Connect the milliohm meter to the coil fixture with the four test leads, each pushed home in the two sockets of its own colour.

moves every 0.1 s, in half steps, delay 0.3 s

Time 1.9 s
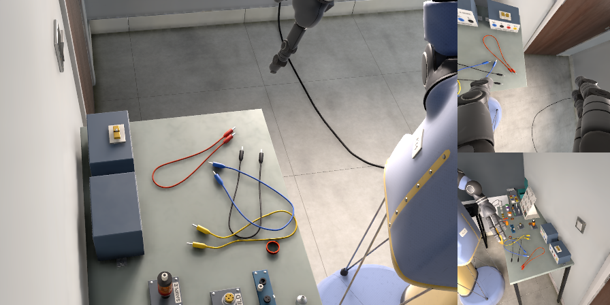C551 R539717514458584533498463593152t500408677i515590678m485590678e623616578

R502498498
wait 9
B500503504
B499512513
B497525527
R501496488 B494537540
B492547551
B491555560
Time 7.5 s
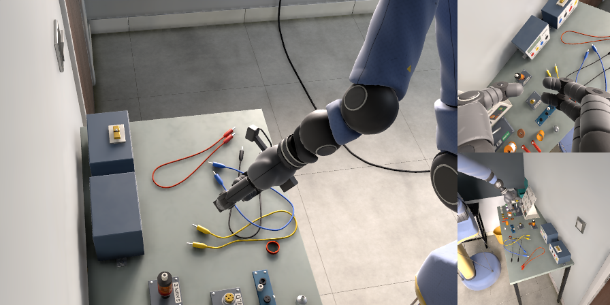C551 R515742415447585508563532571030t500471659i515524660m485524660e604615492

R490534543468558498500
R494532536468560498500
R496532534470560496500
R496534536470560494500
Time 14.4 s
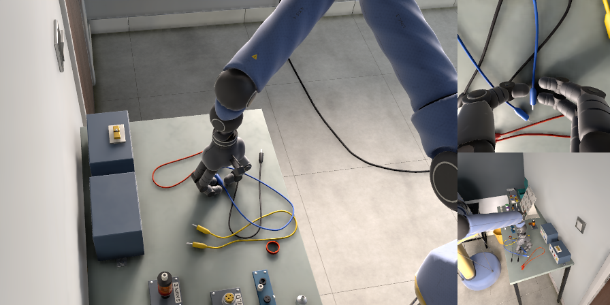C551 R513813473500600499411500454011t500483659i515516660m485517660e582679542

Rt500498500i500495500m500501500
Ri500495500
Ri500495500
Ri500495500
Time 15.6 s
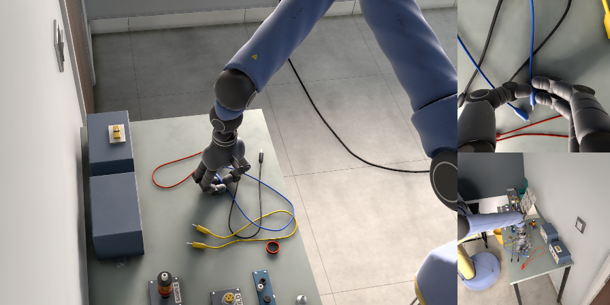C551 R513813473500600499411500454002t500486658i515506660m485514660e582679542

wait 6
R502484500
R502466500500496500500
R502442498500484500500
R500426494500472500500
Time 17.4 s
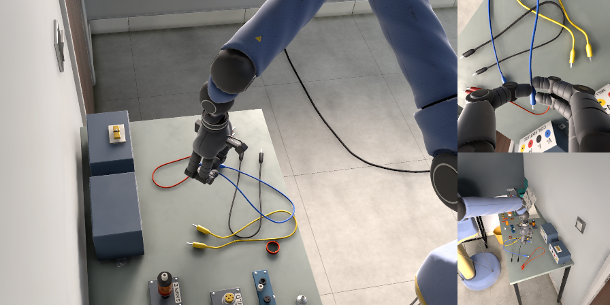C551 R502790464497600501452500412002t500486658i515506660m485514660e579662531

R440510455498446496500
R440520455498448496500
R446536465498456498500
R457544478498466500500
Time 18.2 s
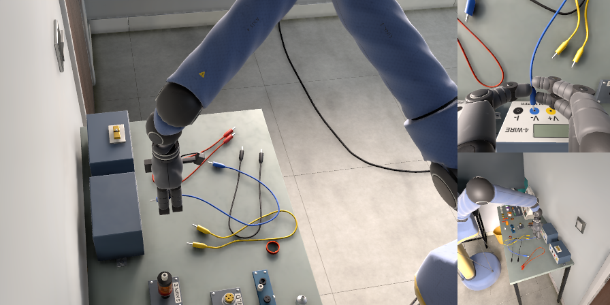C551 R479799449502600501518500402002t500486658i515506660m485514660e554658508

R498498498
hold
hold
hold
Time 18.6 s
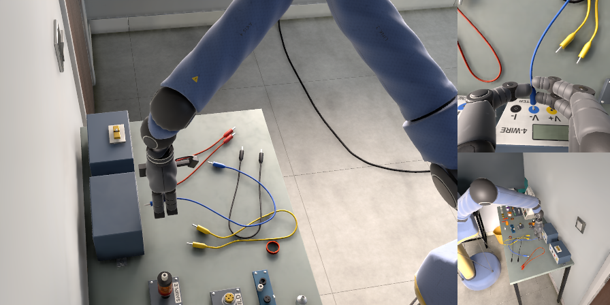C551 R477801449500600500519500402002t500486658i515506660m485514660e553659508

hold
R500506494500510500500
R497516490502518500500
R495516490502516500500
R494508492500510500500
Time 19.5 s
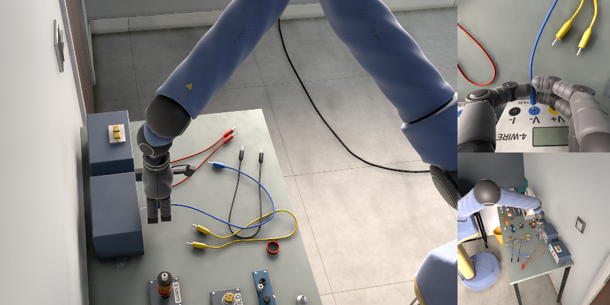C551 R474804447500600500508500400002t500486658i515506660m485514660e549661506

R494496498
hold
hold
R502496500500484500500
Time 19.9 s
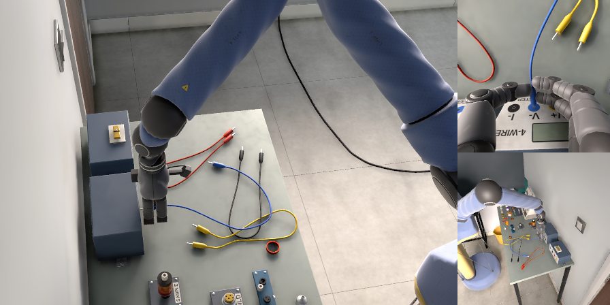C551 R472804446500600500509500400002t500486658i515506660m485514660e548661505

R500496502500470500500
R498496502500464500500
R498496502500468500500
R498496500500480500500
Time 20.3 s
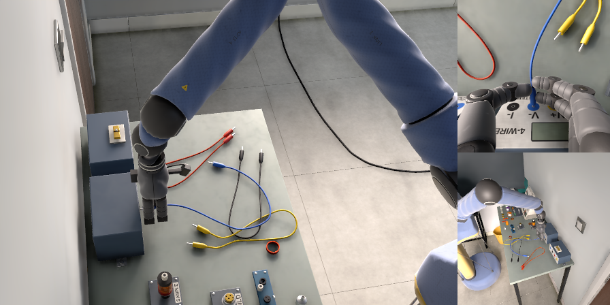C551 R472804447500600500519500402002t500486658i515506660m485513660e548661504

R496496498
R492496496
R490494497
R488494495
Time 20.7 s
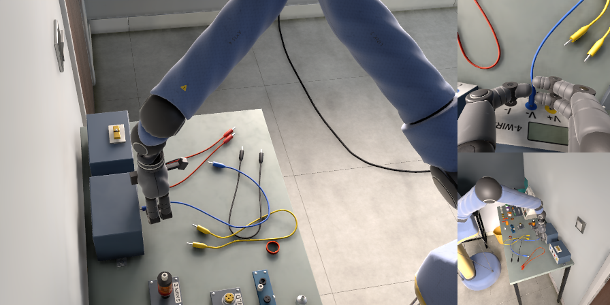C551 R472804447501600500534500406002t500486658i515507660m485513660e548659503

R486494495
R484494497
R486496497t500503499
R488496497i500495497m500497498
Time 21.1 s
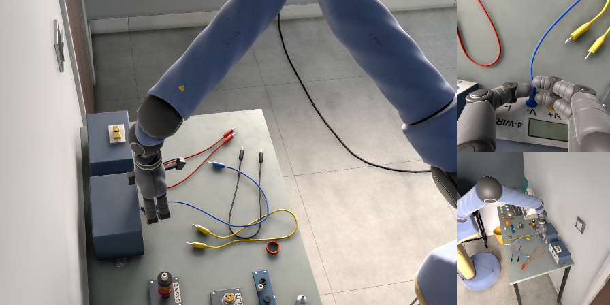C551 R470804447501600500534500406002t500486658i515508661m485513660e547659501

Rt500503498i500494497m500496498
Rt500504498
Ri500493497m500495498
Rt500505498i500493496
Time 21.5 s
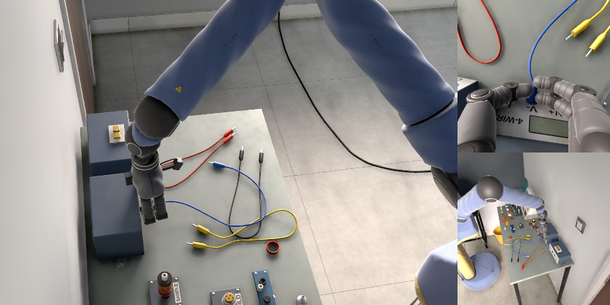C551 R469804447501600500534500406001t500487658i515508661m485513660e546659501

hold
R488494497t500506497i500492496m500494498
R486494497
Rt500507496i500491495m500493497
R484494495
Rt500508495i500490494m500492496
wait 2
R496494498t500509495i500488494m500491496
R506494500
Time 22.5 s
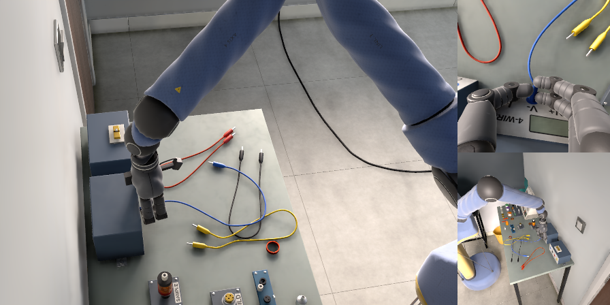C551 R469804447501600500534500406000t500488658i515508661m485513660e546659500

R508496500t500510493i500488493m500490495
R506496500
R506494500t500512493i500488493m500490495
Rt500512492m500489494
hold
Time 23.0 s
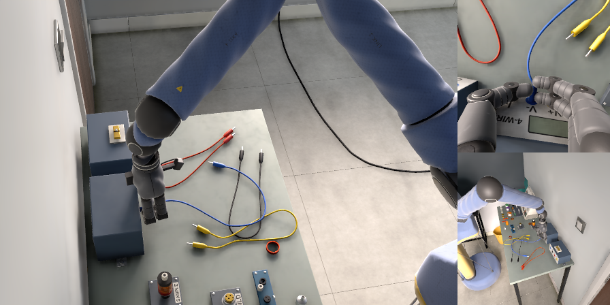C551 R469804446500600500534500406000t500487659i515507661m485512660e547659502

Rt500513491i500487492m500488494
Rt500514491
Ri500486492
Ri500487492m500488493
Rt500508493i500494494m500493495
R504496500t500497498i500508498m500504498
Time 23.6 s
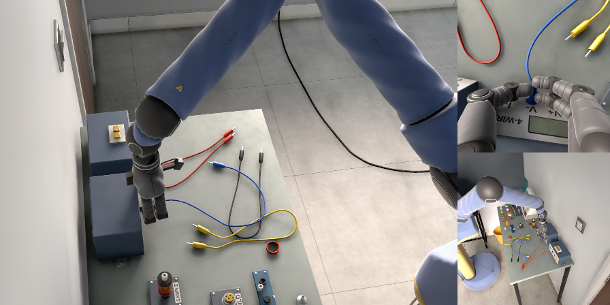C551 R469804447501600500534500406000t500487659i515506661m485512660e547659502

Rt500488501i500517499m500512500
R502496500t500486502i500518499m500513500
Rt500489501m500510501
R502496500t500496499i500506500m500504500
R510486501i500501500
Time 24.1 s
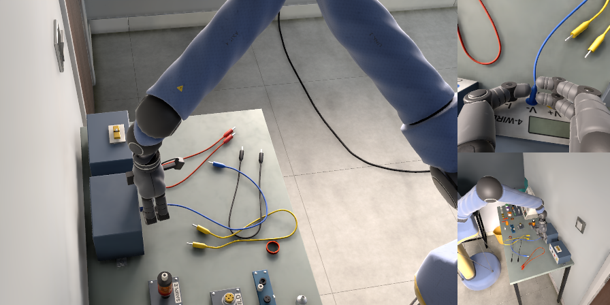C551 R470803447501600500534500406019t500478659i515519660m485521660e547659502

R522474505500502500500
R539456512500506500500
R551440517500510502500
R557438527500514504500e561498559
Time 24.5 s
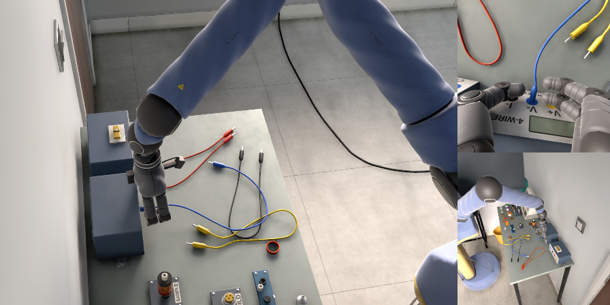C551 R471801447501600500533500406028t500474658i515525660m485524660e549658503

R558444539502518506500e565506565
R559462549502520506500e567506563
R561478555502520506500e572480538
R565488559502522504500e575462522
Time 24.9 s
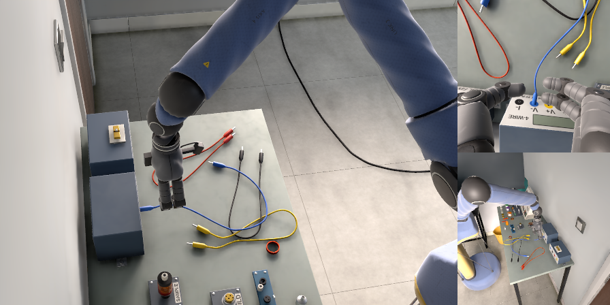C551 R482790453497600500524501403028t500474658i515525659m485524660e563657516

R569490564502524502500e578474528
R572494570500526500500e576498544
R572502574500526496500
R572512572498526492500
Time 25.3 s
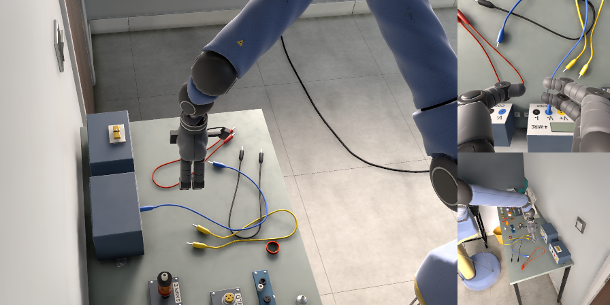C551 R495787466493600502508502400028t500474658i515525659m485524660e580651523

R567532565497524490500
R555550555499522490500
R538564538500516494500e500552534
R523566519500512496500e488556533
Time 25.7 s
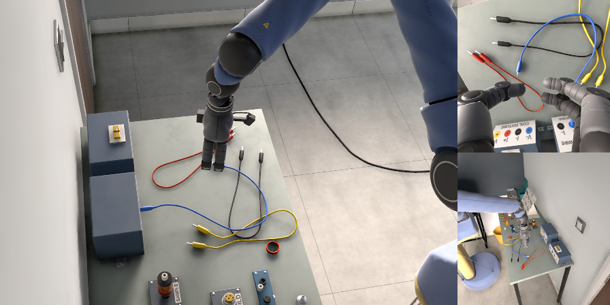C551 R510790481497600500489500401028t500474658i515525659m485524660e595654533

R510552507502508500500
R504532502
R504516498
R504506498500500500500
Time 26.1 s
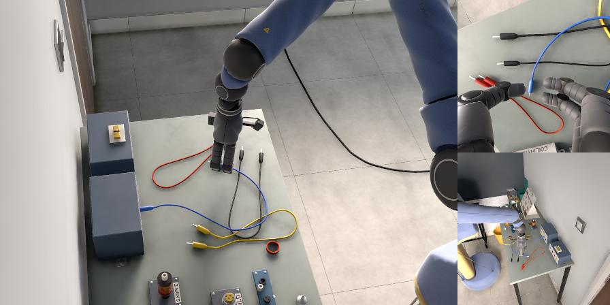C551 R515804487500600500479500402028t500474658i515525659m485524660e595663539

hold
hold
hold
R502498500t500504500i500496500m500496500
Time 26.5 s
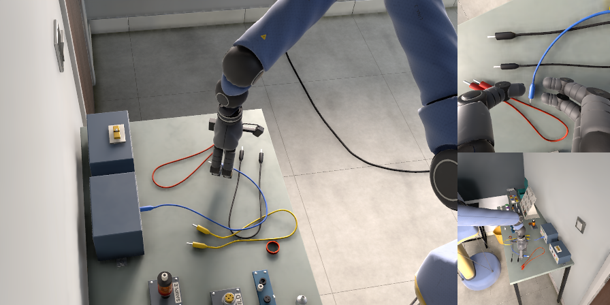C551 R515807487500600500479500402028t500474658i515525659m485524660e594665540

R500502500500504500500
R500506498500508500500t500500501i500501500m500500501
R500506498500510500500t500502500i500499500m500499500
R502506498500510500500i500498500m500499500
R502506500500508500500t500501499m500497499
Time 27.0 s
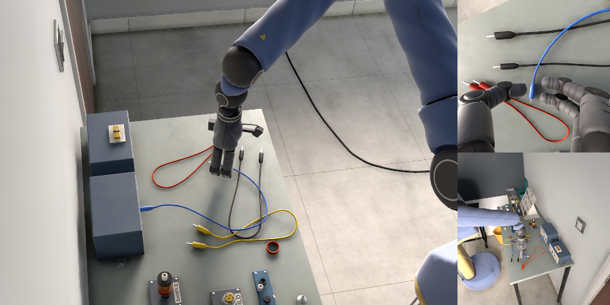C551 R515808487500600500476500403022t500477658i515522659m485522660e593666540

R502506500500506500500t500504498i500496499m500495498
R500506498500504500500t500501500i500499500m500499500
R500506498t500503499i500498499m500498499
R502506500t500499501i500501501m500502501
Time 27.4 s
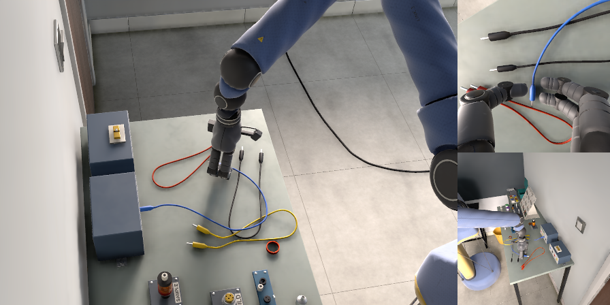C551 R515810487501600500470500405019t500479658i515520659m485520659e592667541

R502506500
R502506500t500498501
R500506500
R500506500
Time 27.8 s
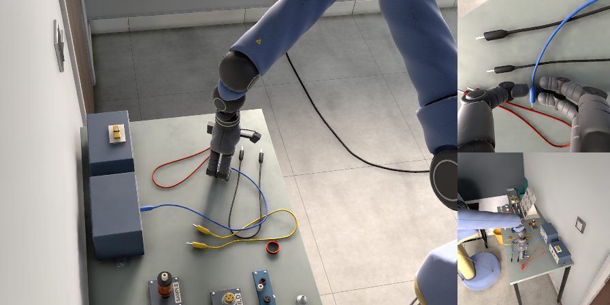C551 R515812487501600500470500405017t500480658i515519660m485520659e591669541

R502506498
R502496500m500500501
Rt500500501
R502498498
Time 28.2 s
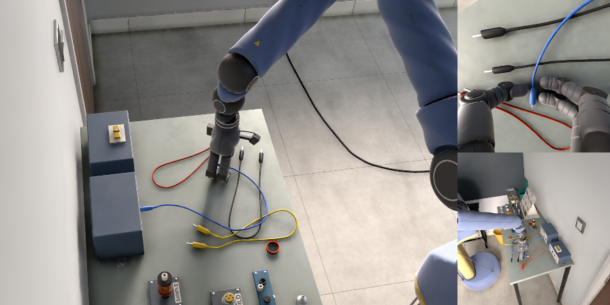C551 R514813487500600500470500405019t500479658i515520660m485520659e590670541

R504498498
hold
hold
Rt500504500i500496500m500496500
Rt500505500i500495500m500495500
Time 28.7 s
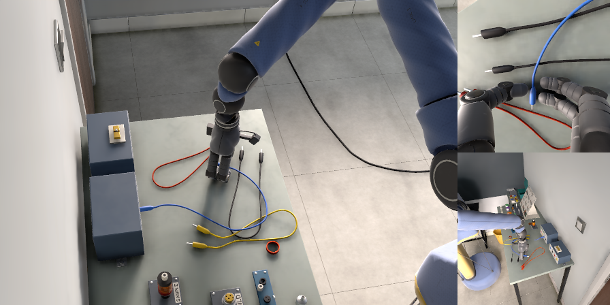C551 R514813488501600500470500405019t500479659i515520660m485520660e590670541

R502496498
Rt500504500i500495500m500495500
Rt500503500i500495500m500495500
Rt500503500i500495500m500495500
Rt500498500i500495500m500501500
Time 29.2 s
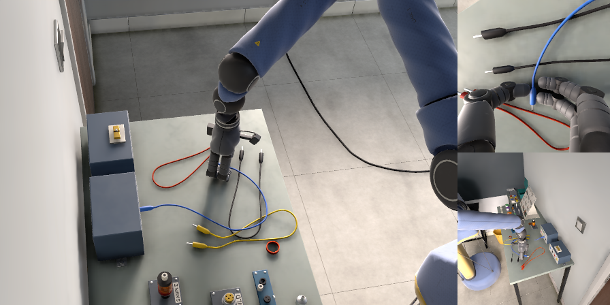C551 R514813487501600500470500405009t500483659i515515660m485515660e590670541

Ri500495500m500501500
Ri500495500
Ri500495500
Ri500494500
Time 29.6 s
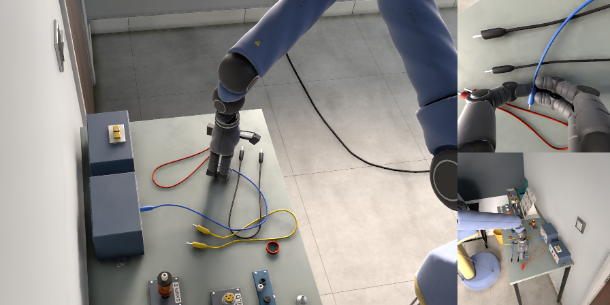C551 R514813487501600500470500405005t500484659i515510660m485513660e590670541

Rt500504499i500498499m500498499
Rt500506497i500498497m500496498
Rt500505498i500499498
Rt500504498
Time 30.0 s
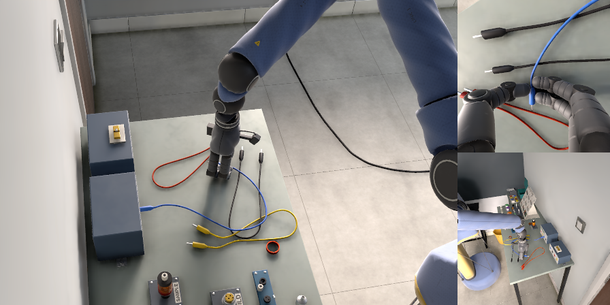C551 R514813487501600500470500405004t500482659i515505661m485513660e590670541

hold
R502496498500502500500
hold
R504498500500500500500
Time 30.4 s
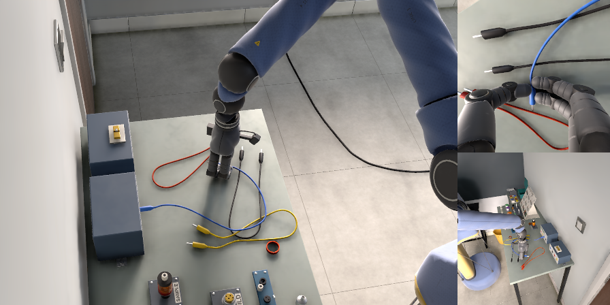C551 R514813487501600500470500405002t500485658i515506660m485513660e590670541

R504498500t500504498m500496498
Ri500497498
hold
hold
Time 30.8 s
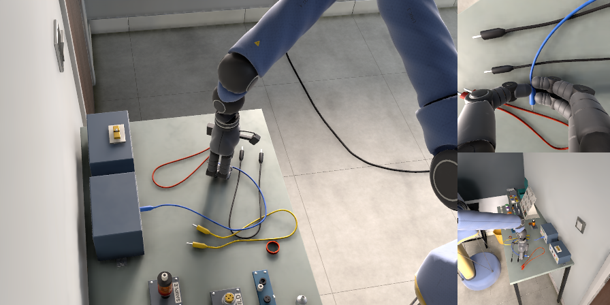C551 R515813487501600500469500405002t500485658i515506660m485513660e590670541

Rt500504498m500495498
hold
hold
R502482500t500505498
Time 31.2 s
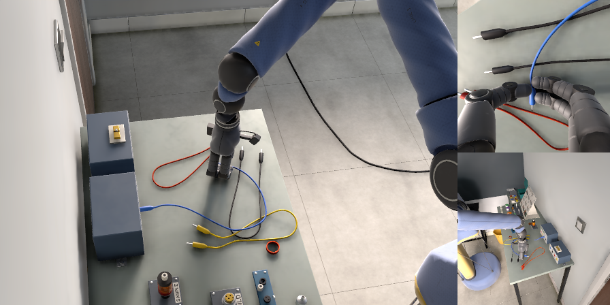C551 R515813487501600500469500405001t500485658i515506660m485513660e590670541

R500464500500498500500
R498434500500492500500i500496498m500495498
R490414501500484500500t500505498
R464410500502478504500m500494497
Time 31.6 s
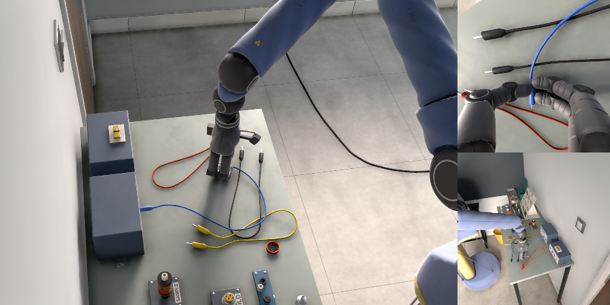C551 R514811488501600500469500405001t500486658i515506660m485513660e592668541

R436422499502472506500t500506497i500495497m500493497e484466471
R410452499502468504500t500507497e452484468
R398482497502468502500i500494497
R406508497500472500500e419544490
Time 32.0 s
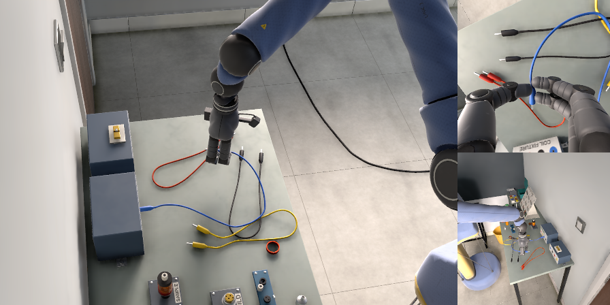C551 R509794487499600501482500402001t500486658i515506660m485513660e594659536

R422520498498478498500t500507496e428572510
R432526498498480498500m500492496e430568504
R434530495500482498500
R435532489500484500500e431538478
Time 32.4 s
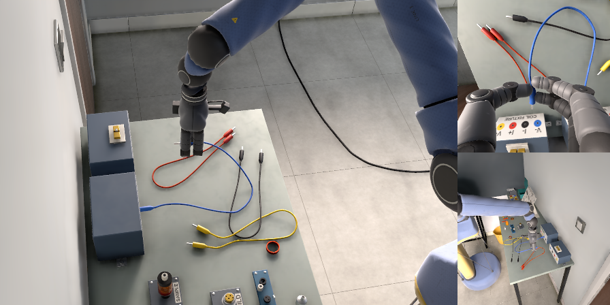C551 R489792487499600501503501400000t500486658i515505660m485513661e579665533

R447528489500490502500e447538487
R466518494
R482506497500498504500
R494500496
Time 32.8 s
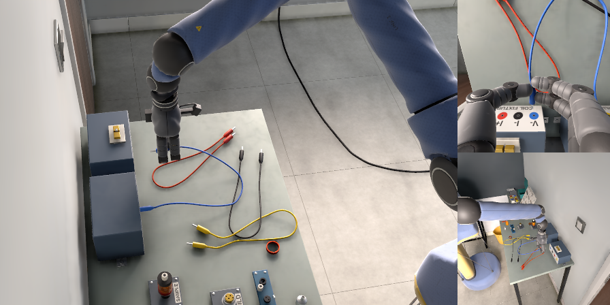C551 R474799486502600500516500401000t500487658i515505660m485512661e566672529

R500498498
hold
hold
R502496498
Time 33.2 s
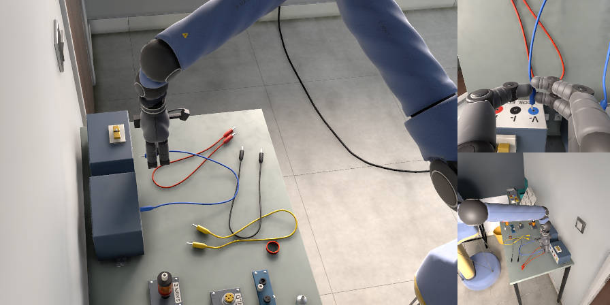C551 R470801485500600500517500401000t500487658i515505660m485512661e563673528

hold
hold
R498506496
R494512494500498500500
R494512494
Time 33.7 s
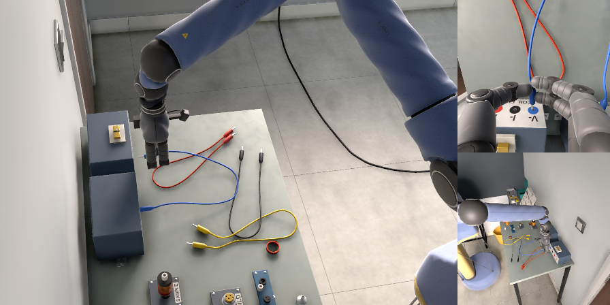C551 R470801485500600500517500401000t500486658i515505660m485512661e563673528

R492506496500498502500
R492500496
R490496497
R490496497
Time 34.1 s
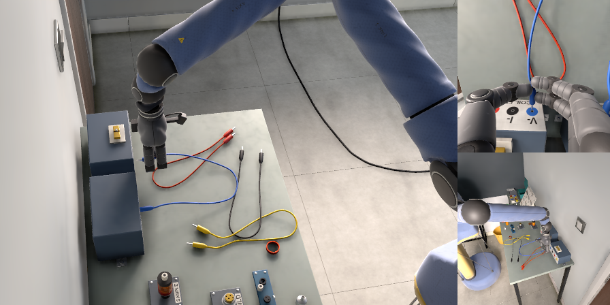C551 R468804484500600500518500402000t500486658i515505660m485512661e561674526

R490498497
hold
R500496498
hold
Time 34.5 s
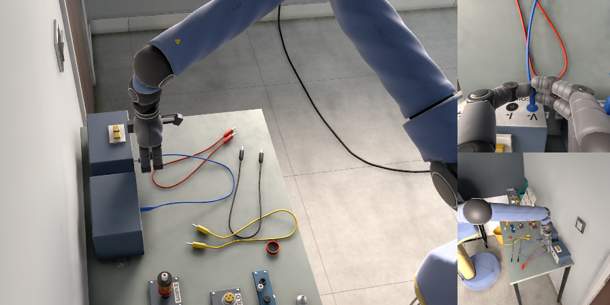C551 R466804484500600500519500402000t500486658i515504660m485512661e559674525

hold
R502496500500490500500t500511493i500491495m500489494
R500496502500482500500t500516490i500487492m500484492
R500496502500478500500t500517489m500484491
R500496500500480500500
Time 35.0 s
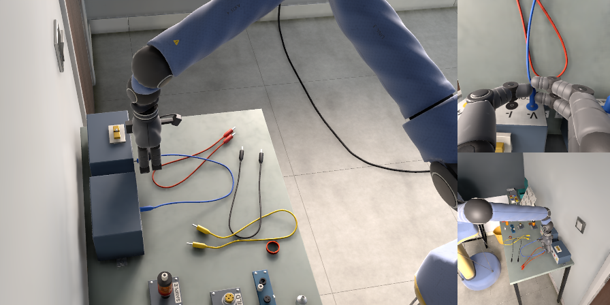C551 R465804484499600500519500402000t500486658i515504660m485512661e559674525

R498496498t500517489i500487492
R496494496
R494494496
R492494496m500485491
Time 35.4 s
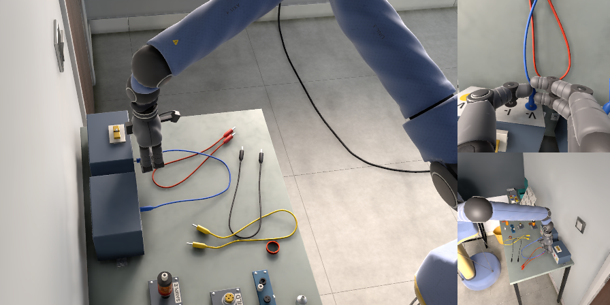C551 R465804484500600500533500406000t500487658i515503660m485511660e559672523

R488494495t500518488
R486494495
R482492495m500484491
R482492497i500486491
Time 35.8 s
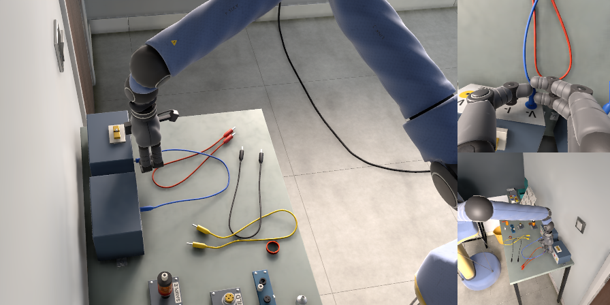C551 R464804484500600500533500406000t500487658i515503660m485511660e557672522

hold
hold
R496494498
R506494500
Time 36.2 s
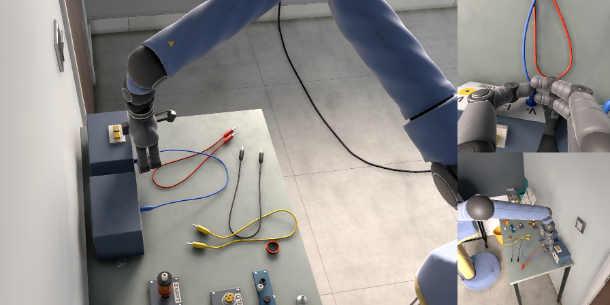C551 R463804484500600500533500406000t500488659i515504660m485511660e556672521

R508494502
R508494502
hold
hold
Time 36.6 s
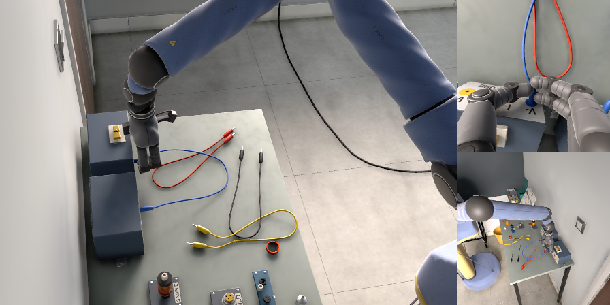C551 R463804484499600500533500406000t500488659i515504660m485511660e558672523

hold
R504494500t500515490i500489492m500487492
R504494500t500503496i500504497m500499497
R504494500t500488499i500518499m500513499
Rt500481501i500523500
